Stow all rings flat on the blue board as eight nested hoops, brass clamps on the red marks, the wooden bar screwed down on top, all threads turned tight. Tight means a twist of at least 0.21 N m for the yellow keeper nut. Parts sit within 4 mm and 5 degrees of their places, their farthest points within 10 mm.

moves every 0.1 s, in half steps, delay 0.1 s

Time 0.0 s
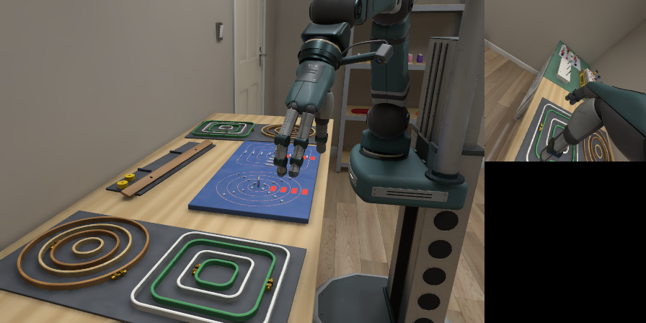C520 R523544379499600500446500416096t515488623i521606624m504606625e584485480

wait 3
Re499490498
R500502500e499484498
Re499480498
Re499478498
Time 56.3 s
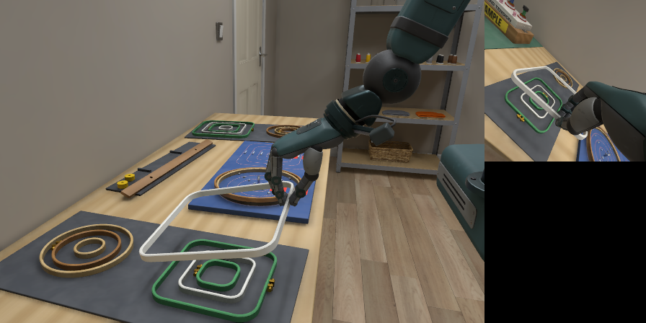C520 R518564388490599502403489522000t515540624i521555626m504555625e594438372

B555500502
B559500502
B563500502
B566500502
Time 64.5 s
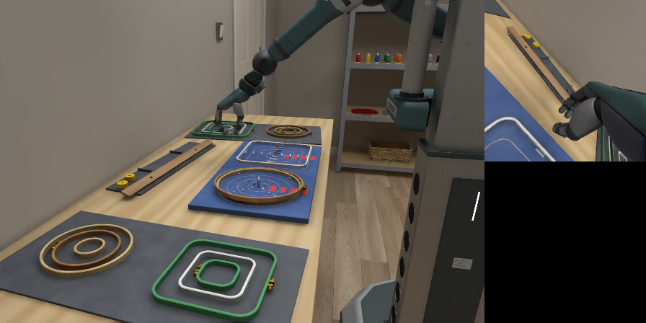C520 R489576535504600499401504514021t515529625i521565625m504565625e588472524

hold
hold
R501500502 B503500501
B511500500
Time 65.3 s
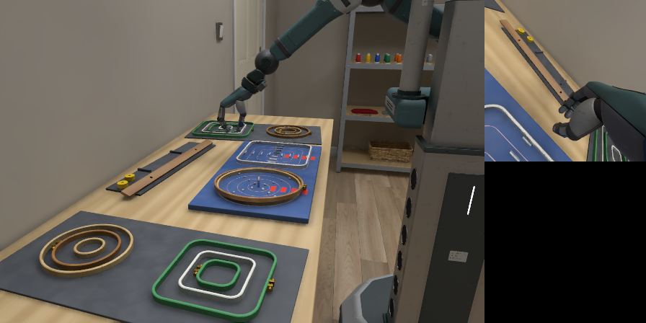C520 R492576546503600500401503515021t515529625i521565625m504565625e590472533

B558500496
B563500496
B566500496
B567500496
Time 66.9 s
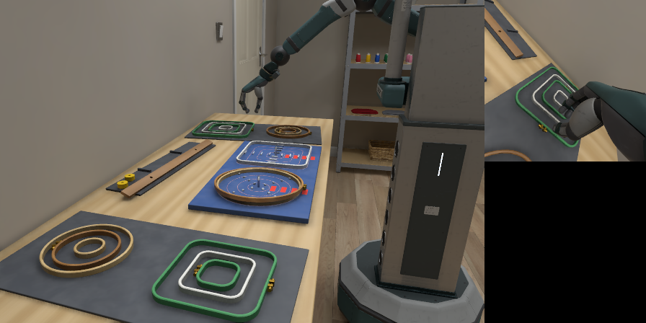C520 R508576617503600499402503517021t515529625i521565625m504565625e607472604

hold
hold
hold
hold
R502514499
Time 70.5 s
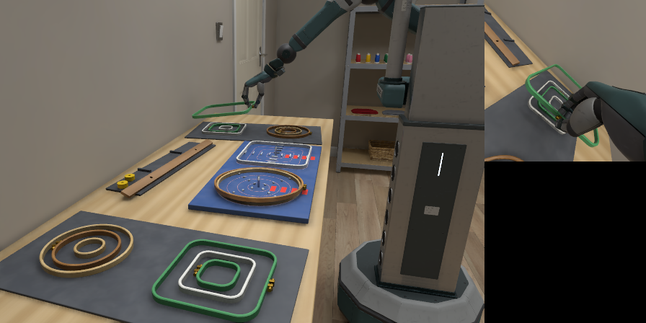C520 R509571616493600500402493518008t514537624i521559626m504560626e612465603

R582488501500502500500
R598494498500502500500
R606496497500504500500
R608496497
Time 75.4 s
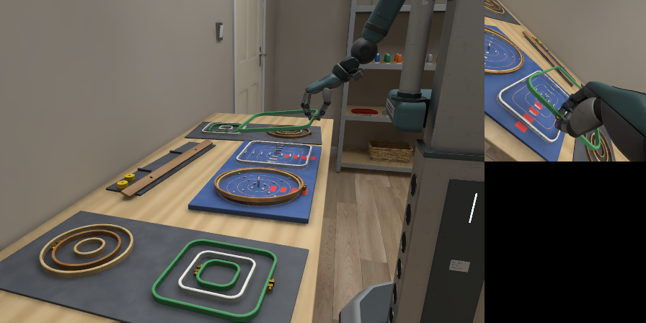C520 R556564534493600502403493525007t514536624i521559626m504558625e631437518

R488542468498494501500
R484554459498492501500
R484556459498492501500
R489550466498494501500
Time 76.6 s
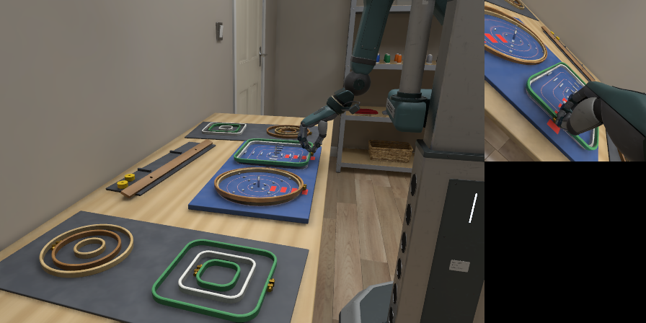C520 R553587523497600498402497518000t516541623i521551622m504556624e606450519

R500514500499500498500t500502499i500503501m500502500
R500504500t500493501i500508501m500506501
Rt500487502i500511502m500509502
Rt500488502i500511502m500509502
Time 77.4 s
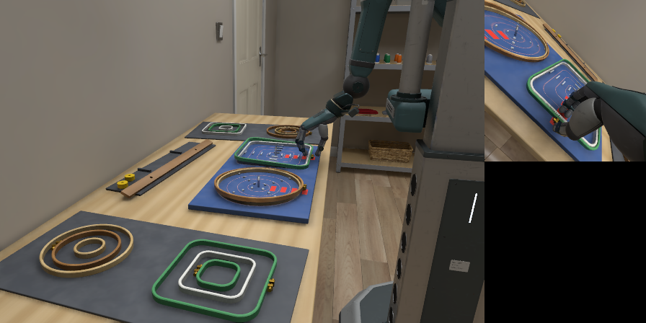C520 R553590523498600498402499518023t515529624i521567626m504567625e604452519

R500492500i500497500m500498500
R500484500i500498500
R500480500
R502482499
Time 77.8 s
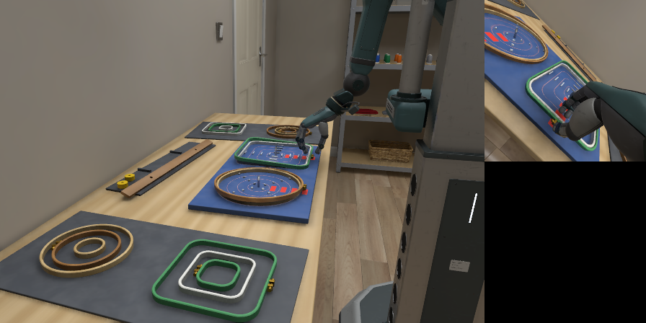C520 R553587523498600498402498518021t515529624i521565626m504565625e605451519

hold
hold
hold
Rt500494500i500506500m500506500
Rt500482500i500518500m500516500
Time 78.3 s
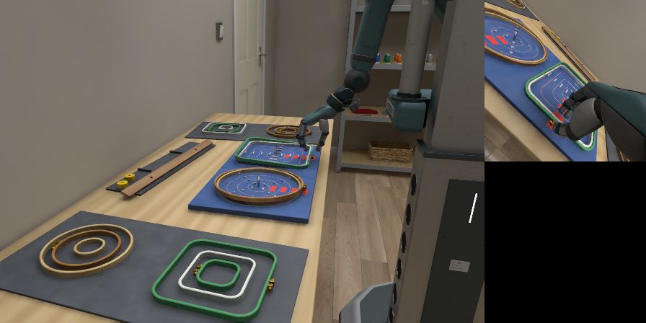C520 R553586523498600498402499518021t515529624i521565626m504565625e607449519

Rt500471500i500528500m500524500
Rt500468500i500533499m500531501
Rt500466494i500532493m500539493
Rt500470489i500533483m500536485
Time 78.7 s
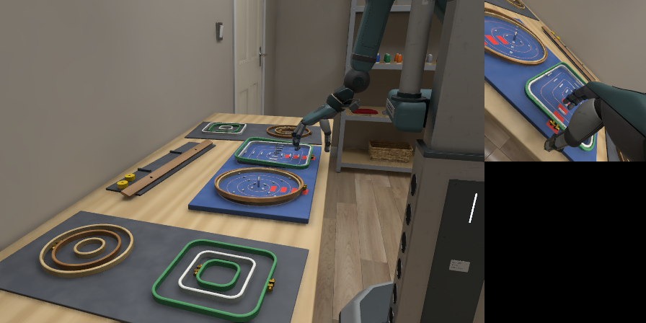C520 R553586523498600498402499518087t515496625i521600626m504596627e607449519

Rt502474484i500523485
Rt500483487i500515488m500511491
Rt499490491i500507493m500508494
R499498503
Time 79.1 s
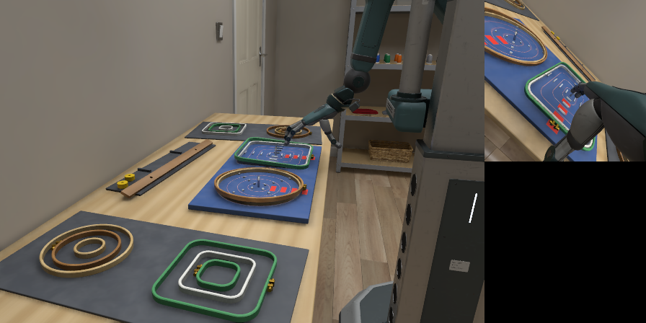C520 R553586523498600498402499518096t516466609i521628610m504626611e607449519

R495498508498504501500
R489500515496508501500
R477500530493516503500
R468500545489524504500
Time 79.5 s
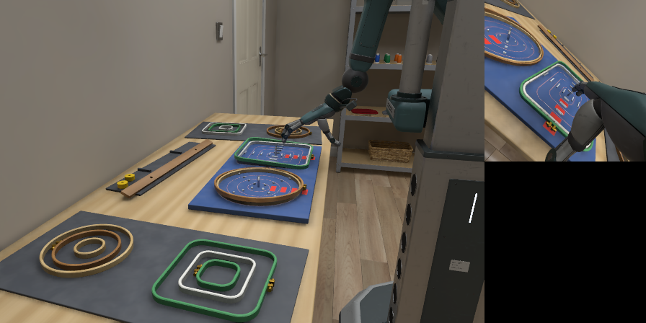C520 R552586525498600497402498521096t515463606i521629607m504630608e607449520

R467500553487528505500
R465500559488530507500
R466500561488530507500
R470502561490528506500
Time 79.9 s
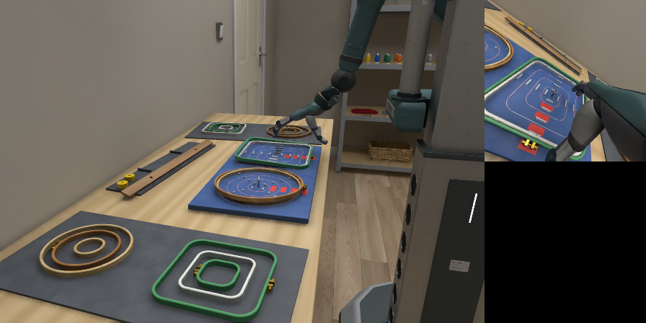C520 R543586536492599488410498543096t515463606i521630607m504630608e605452525

R476504554491524505500
R482508543493518505500
R490520525495512504500
R498530511
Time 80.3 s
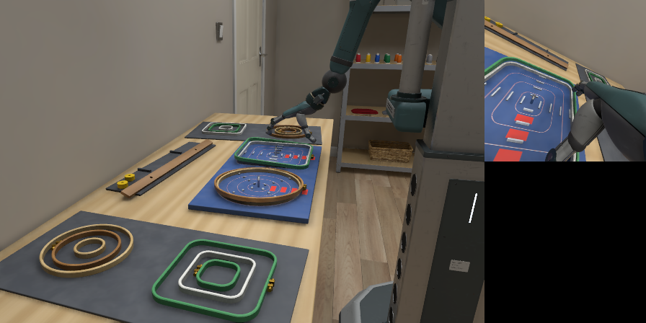C520 R538587546486598483418498557096t515463606i521630607m504630608e603455530

R500532506
R501526502
R502522499
R500516500
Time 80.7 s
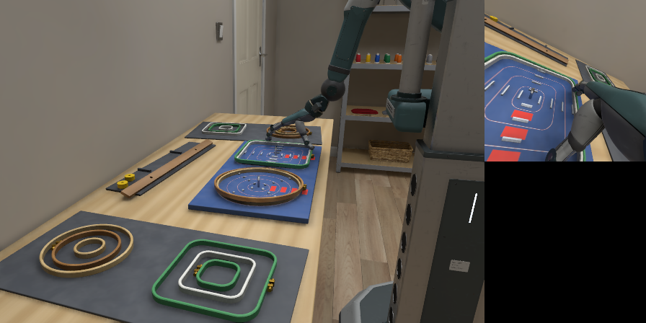C520 R538593547485597483418498558096t515463606i521630607m504631608e599460532

R502514499t499501501
R502512499t498501501
Rt498501501m499497502
Rt498501501
hold
Rt498502501m498496503
R501508497
R501502497m498495504
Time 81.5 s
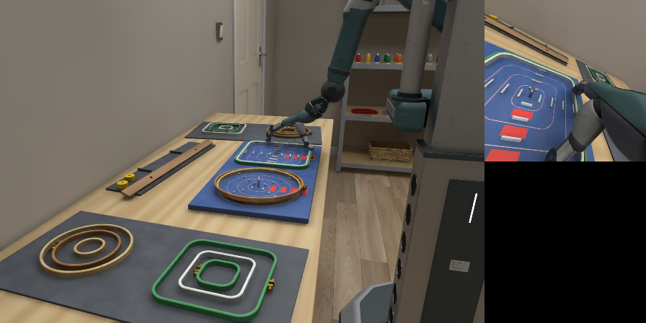C520 R538594547485598483418498558096t516463605i521630607m505632606e598461533

R501490497t498502502
R502468499m499495503
R501448497t500504504i500495504m500493505
R499436498t501511509i500488510m501488510
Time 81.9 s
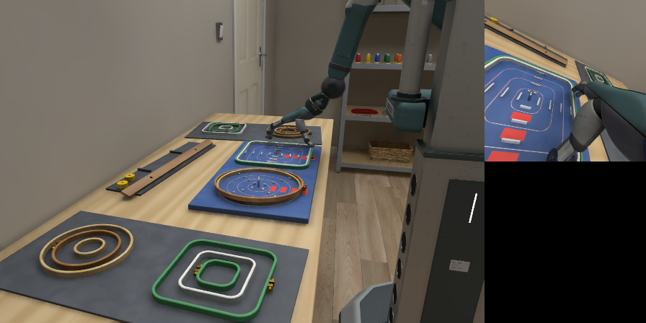C520 R538590547485598483419498558096t514465607i521629607m503627610e600458532

R500438500t501511509i500488509m501489509
R500452500t501509507i500488509m501488508
R500468500t500506504i500488508m500488507
R499484498t500504502i500488507m500488505
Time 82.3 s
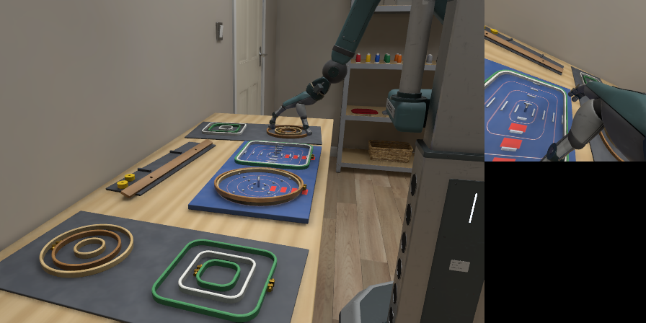C520 R538579547485598483418498558096t515475616i521617617m504615620e608450529

R500494500t500504502i500486505m500488503
Rt500505503i500487503m500489501
Rt500508504m500487500
Rt500508504i500487500m500488500
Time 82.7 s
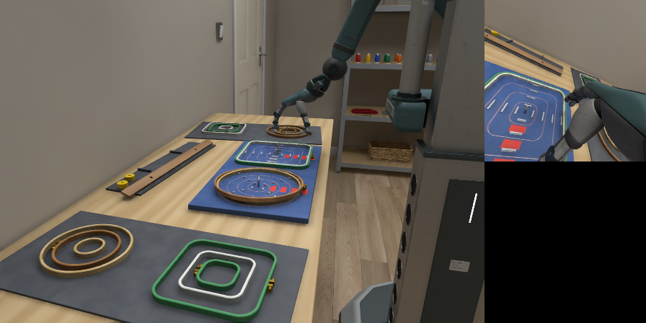C520 R538577547486598483418498558096t515482620i521599625m504598625e610449528

Rt500511503i500488500m500488500
Rt500511502i500489500m500488500
Rt500510501i500488500m500488500
Rt500513500i500488500m500488500
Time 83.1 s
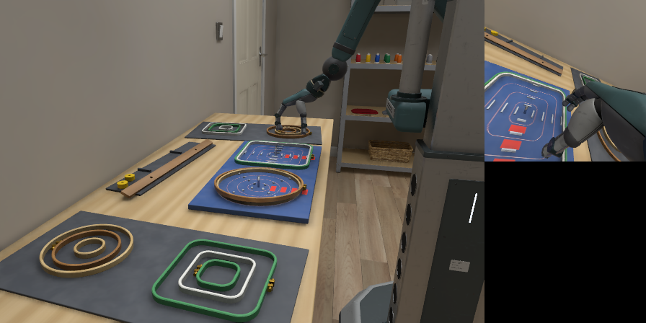C520 R538577547486598483418498558073t515496624i521585625m504582625e610449528

R496500500t500512500i500488500m500488500
R485500499502496499500t500512500i500488500m500488500
R466498500503492497500t500512500i500488500m500488500
R445498502505488496500t500512500i500494500m500495500
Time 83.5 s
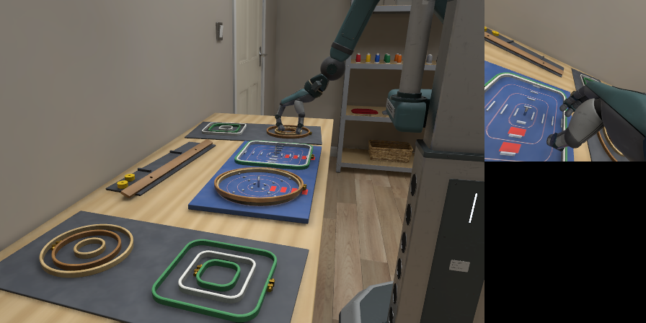C520 R536577547486598484417498556043t515510624i521569626m504567625e609449528

R425498501506484493500t500511500i500494500m500496500
R409498499508480493500t500512500m500498500
R402498497510478492500t500512500
R402498495510478494500t500502499i500497499m500498499
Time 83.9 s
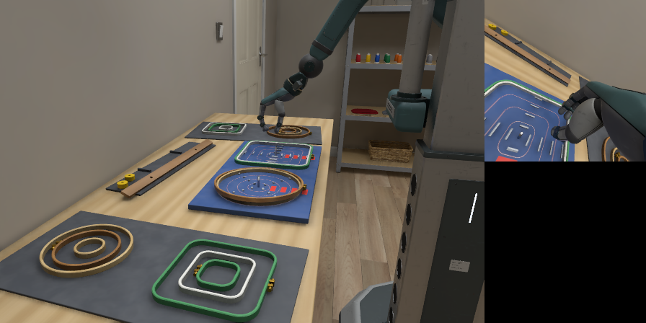C520 R519576547494599488411500545023t515524625i521562626m504562625e603454528

R403496493509478495500t501506498i500494498m500497499
R402496491509480495500t500501500i500499500m500499500
R406498489509480495500t500507499i500498499m500499499
R412498489509480496500t501511498i500495499m500497499
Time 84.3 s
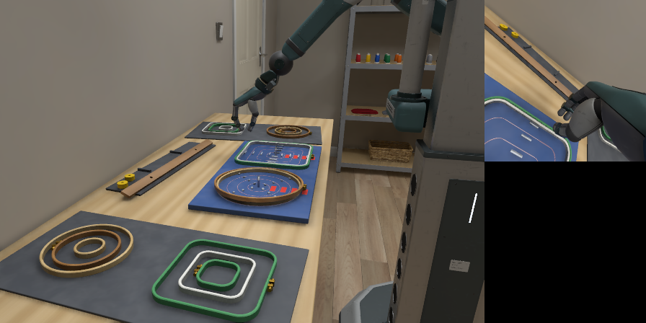C520 R498576545501600494405502531014t515529624i521558625m504560625e593464527

R429498489507484497500t500502501i500503501m500501501
R453498490504490499500t500500501i500501501m500501501
R474498495t499496502i500505501m500503501
R489498498501498502500
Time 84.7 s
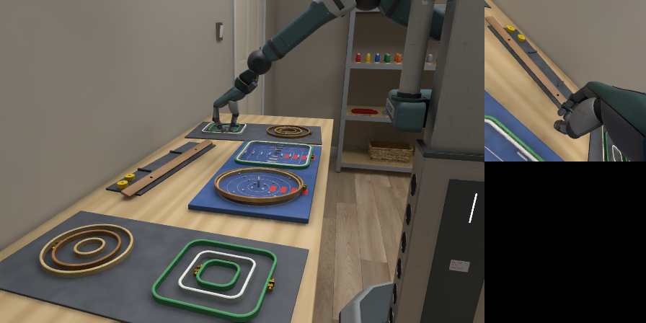C520 R486576543504600499402504521010t516534624i521558625m504559625e586475526

Rt500499500
hold
hold
B502500500
B509500501
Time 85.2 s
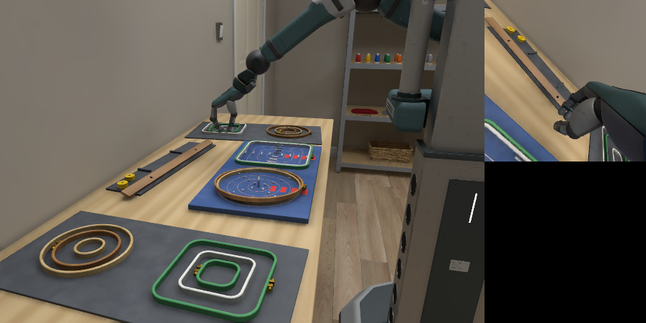C520 R484576543503600499402504520013t515533624i521561625m504561625e585476526

B520500501
B531500502
B540500502
B549500503
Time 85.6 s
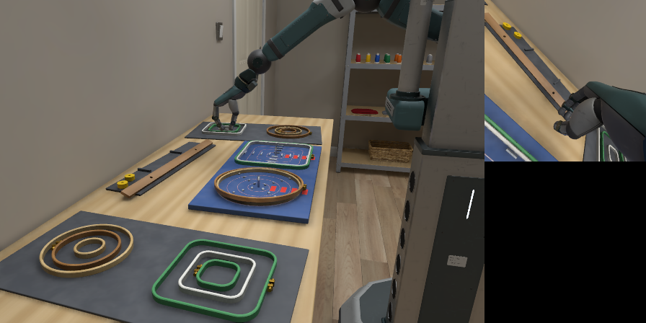C520 R486576550503600499402503520013t515533624i521561625m504561625e587476533

B556500503
B563500504
B566500504
B568500504
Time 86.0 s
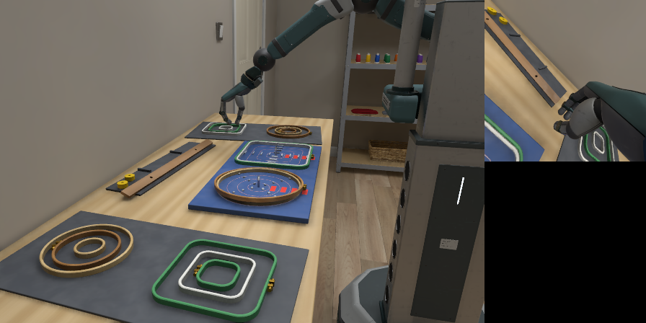C520 R491576571503600499402503519013t515533624i521561625m504561625e592476555

B568500504
B566500504
B563500503
B557500503
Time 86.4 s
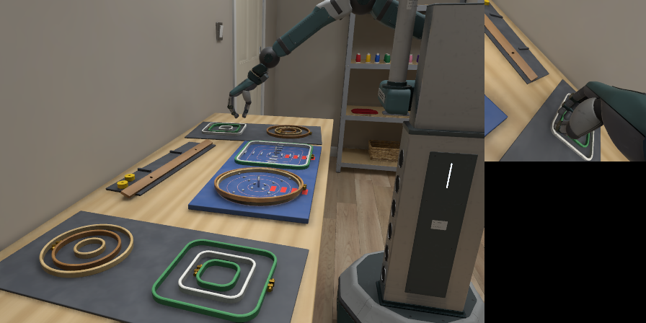C520 R497576598503600499402503518013t515533624i521561625m504561625e599476583

B550500503
B541500503
B532500502
B522500501
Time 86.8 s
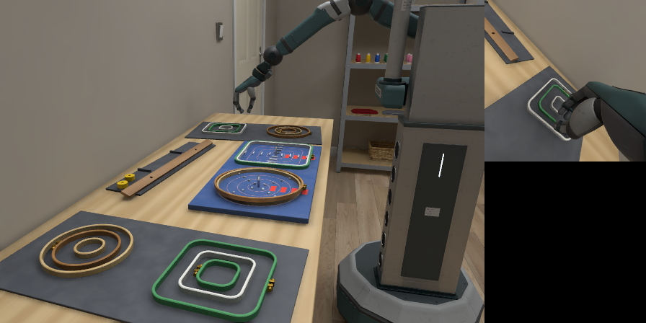C520 R502576616503600499402503518013t515533624i521561625m504561625e603476604

B510500500
hold
hold
hold
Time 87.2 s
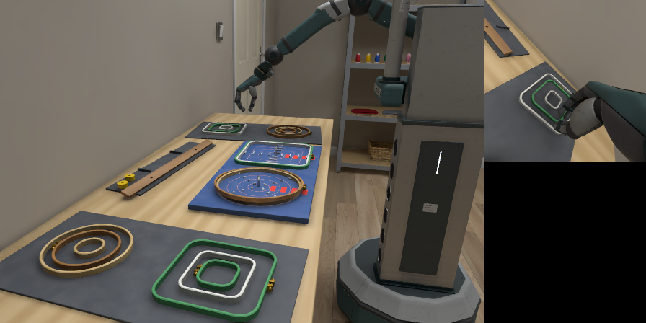C520 R503576623503600499402503517013t515533624i521561625m504561625e604476609

hold
hold
hold
hold
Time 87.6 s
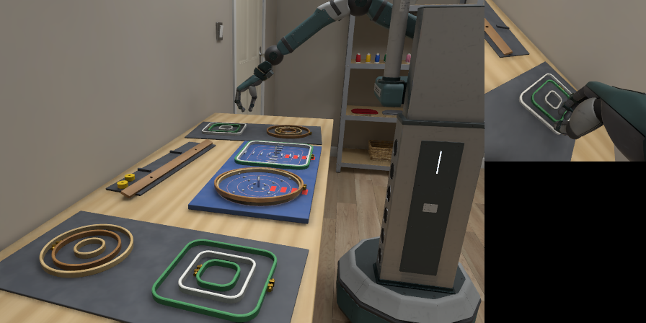C520 R503576623503600499402503517013t515533624i521561625m504561625e604476609

hold
hold
R499512503
R498526507501500502500
R496546512
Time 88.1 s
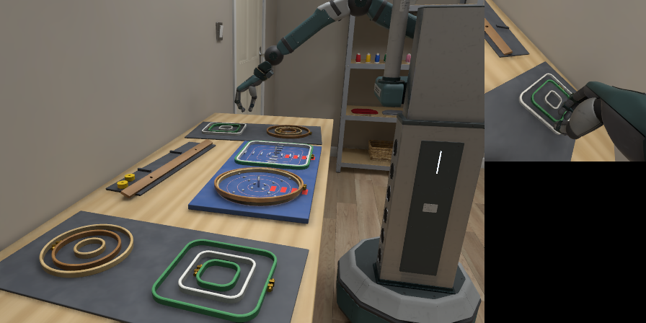C520 R503577623503600499402503517013t515533624i521561625m504561625e604477609

R497562514501500502500
R498562511501500504500
R498552507501500504500
R503536501
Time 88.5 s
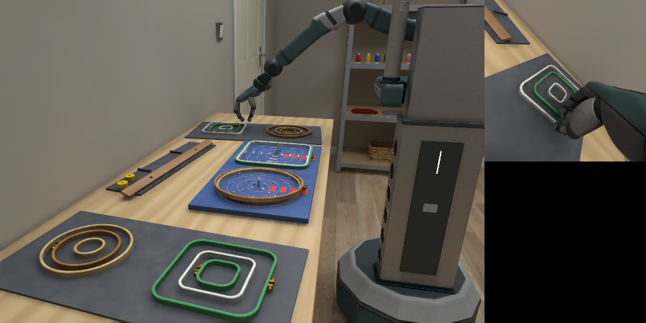C520 R502588626502600500402502518013t515533624i521561625m504561625e601484611

R508524499501500502500
R512516498
R510510498
R507506497
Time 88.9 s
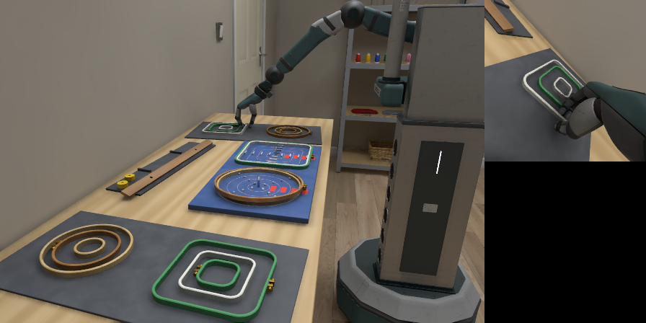C520 R503594626500600501402500518014t515533624i521561625m504561625e600487611

hold
hold
Rt500505500i500495500m500495500
hold
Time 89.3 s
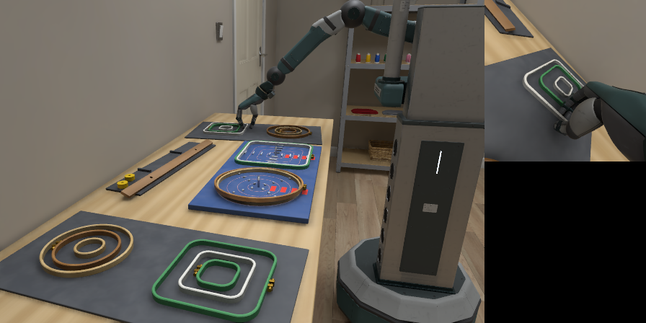C520 R504595626500600501402500518013t515533624i521561625m504561625e600486611

Ri500494500m500495500
R502504499t500504500i500493499m500494499
Rt500504500i500493499
Rt500501500m500499500
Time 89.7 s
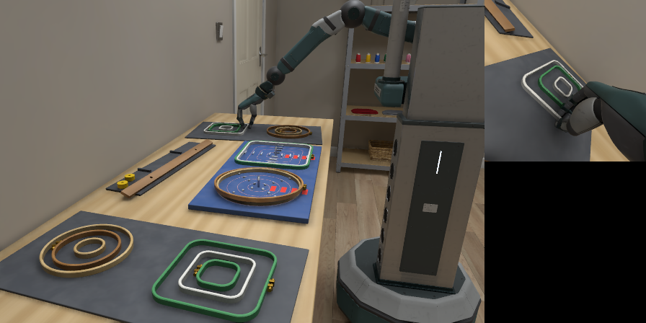C520 R504595626500600501402500518003t515538624i521556626m504555626e600486611

Rt500505498i499496498m500499499
Rt501511496i499493497m500497498
Rt502516494i499490496m500495497
Rt502515494
R502500499m500495498
R500492500501500502500i499490496
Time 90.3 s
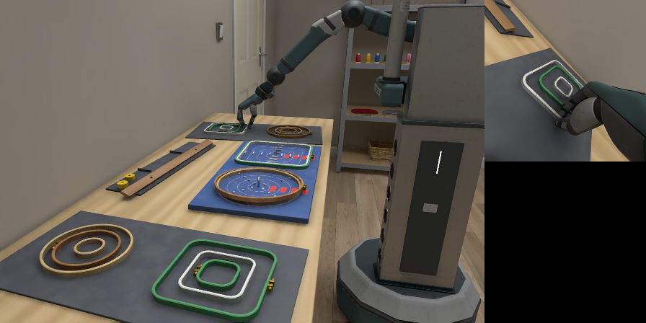C520 R504595626500600501402500518000t515539624i521554625m504554625e600486611

R498478501501500504500
R496460501501500504500
R496444501501500504500
R496428501501500504500
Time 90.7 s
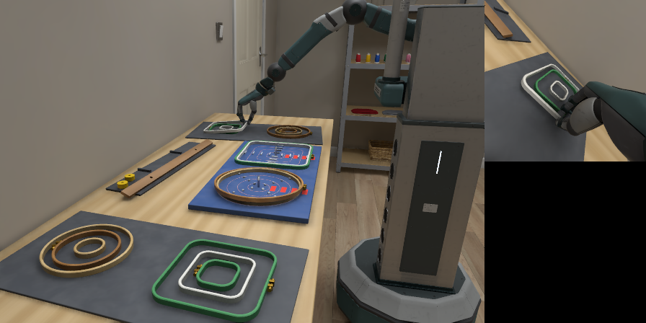C520 R503589626498600501402497518000t515540624i521554625m504554625e601483611

R496418500500500504500
R496434500
R498456501501500502500
R498480501
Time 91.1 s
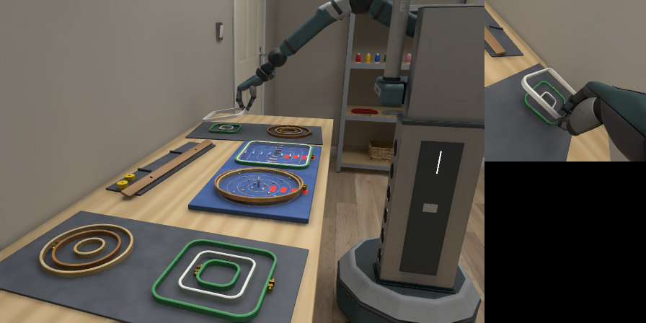C520 R502575626495600502402495518000t515540623i521555626m504555625e605475610

R500494500t501513496m501494497
hold
hold
hold
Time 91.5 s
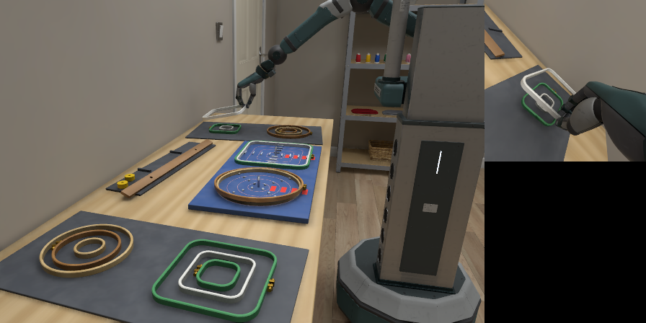C520 R502573626495600502402495518000t515540624i521555626m504555625e606473610

R511498496
R526498490
R549496483
R568496476500498500500
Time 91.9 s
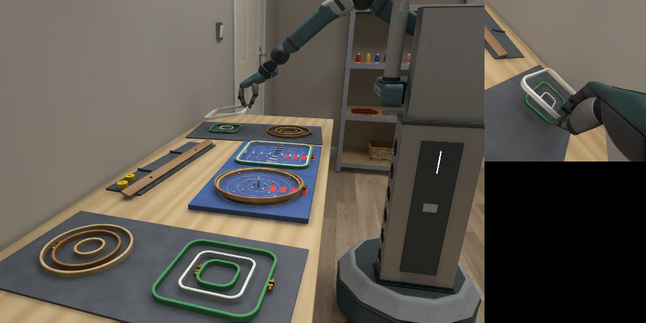C520 R506573625495600502402494517000t515540624i521555626m504555625e608471610

R582496473
R592496471
R595496469
R595496469499498498500
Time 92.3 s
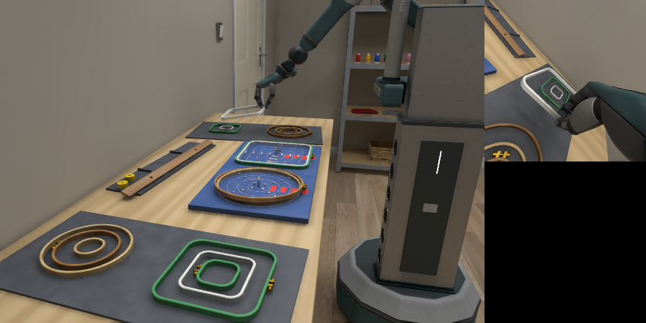C520 R524572619494600502402494516000t515540624i521555626m504555625e616460607

R594496472
R594496472
R594496472499498498500
R595496474
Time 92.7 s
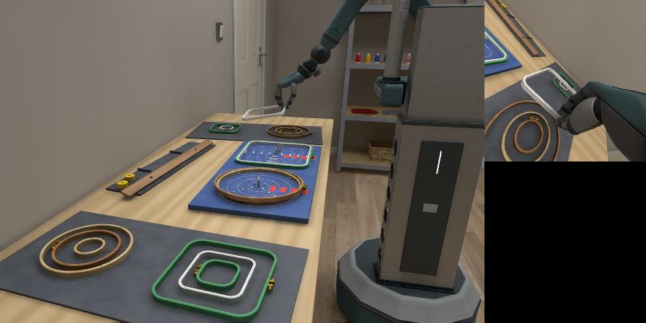C520 R545571614494600501401494515000t515540624i521555626m504555625e626450605

R589496476
R578498480
R556498485500500500500
R535500491
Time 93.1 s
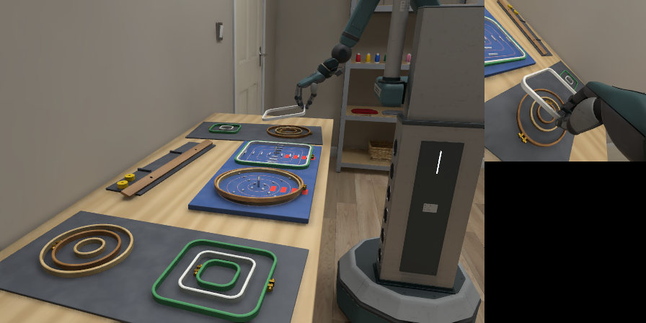C520 R563570609494600501401494514000t515540624i521555626m504555625e636443603

R516500496
R506500498499500498500
hold
hold
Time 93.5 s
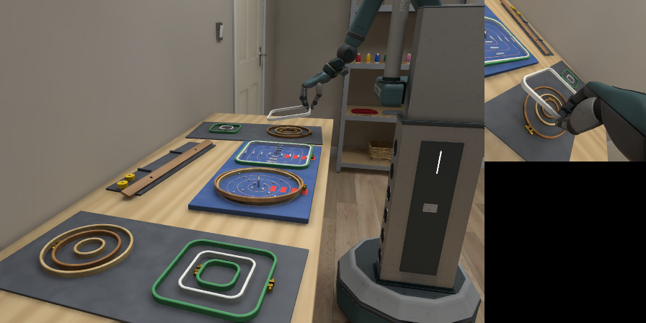C520 R566570608495600501401495514000t515540624i521555626m504555625e639442602

hold
B494500500
B484500499
B473500497
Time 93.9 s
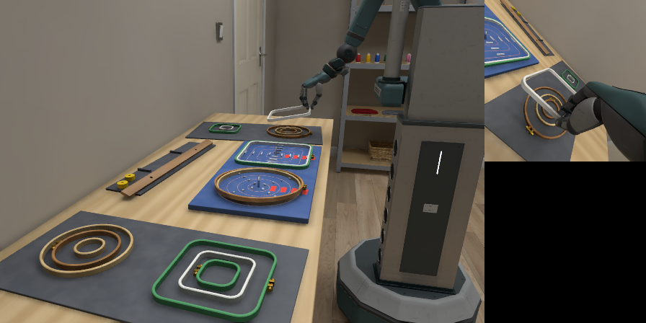C520 R566570607495600500401495514000t515540624i521555626m504555625e638442601

B463500495
B454500494
B446500493
B440501492
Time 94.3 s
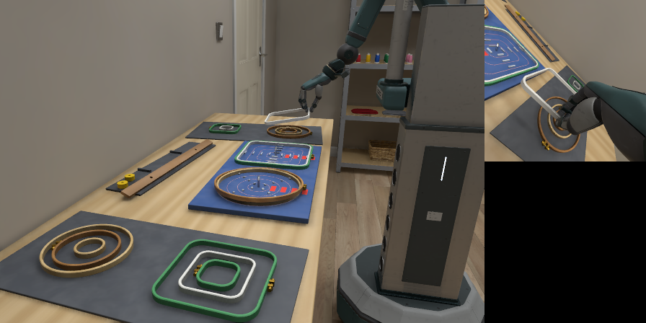C520 R562570592495600500401495515000t515540624i521555626m504555625e635442587

B435501492
B433500494
B432500494
B434501492
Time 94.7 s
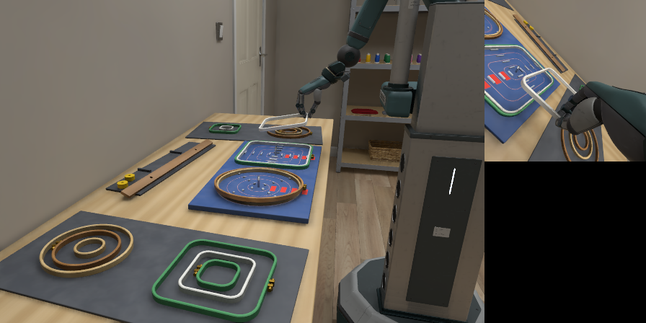C520 R557570570495600501402495517000t515540624i521555626m504555625e629442561

B438501492
B444500495
B450500496
B459500495
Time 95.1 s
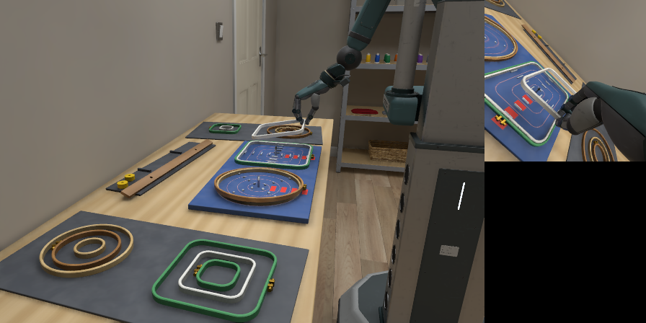C520 R550570546495600501402495519000t515540624i521555626m504555625e623442536

B469500495
B479500497
hold
hold
